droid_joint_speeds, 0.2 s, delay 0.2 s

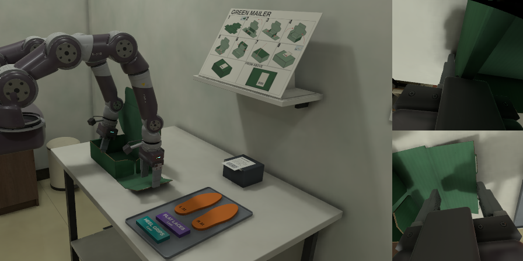R joints 8 55 20 89 9 17 -16, 457 -232 40, 0 5 -100, -1 -100 -5, 72. L joints -7 73 0 88 4 37 4, 423 132 19, -30 0 -95, -1 -100 0, 14. Torso joints 768. Base. Camera -124 -1204 632, 59 73 -33, 79 -61 5

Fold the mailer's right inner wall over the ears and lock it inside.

[-0.07, -0.13, -0.02, 0.10, -0.02, 0.05, 0.10, 0.26, 0.00, 0.00, 0.00, 0.00, 0.00, 0.00, 0.00, 0.87, 0.000, 0.000, 0.000, 0.00]
